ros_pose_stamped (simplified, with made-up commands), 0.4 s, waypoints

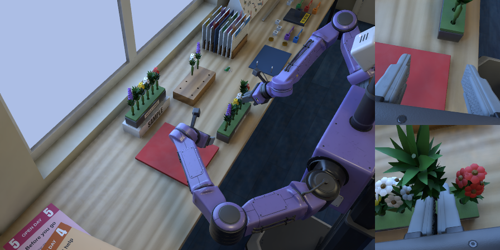R 502 -134 116, 70 5 -71, 7 -100 0, 9. L 517 158 147, 5 -69 -72, -100 -7 0, 68. Base. Camera 75 909 1225, 37 -54 -76, -82 -57 1
right_pose: {position: {x: 0.5021, y: -0.1344, z: 0.1158}, orientation: {x: -0.924, y: -0.034, z: -0.381, w: 0.013}}
right_gripper: {position: 0.0085}
left_pose: {position: {x: 0.5166, y: 0.1577, z: 0.1469}, orientation: {x: 0.677, y: -0.633, z: 0.275, w: 0.256}}
left_gripper: {position: 0.0681}
base: {forward: 0.0000, left: 0.0000, turn_left: 0.000}

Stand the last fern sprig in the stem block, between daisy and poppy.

right_pose: {position: {x: 0.5017, y: -0.1346, z: 0.1045}, orientation: {x: -0.924, y: -0.032, z: -0.381, w: 0.012}}
right_gripper: {position: 0.0071}
left_pose: {position: {x: 0.5163, y: 0.1577, z: 0.1470}, orientation: {x: 0.680, y: -0.630, z: 0.276, w: 0.255}}
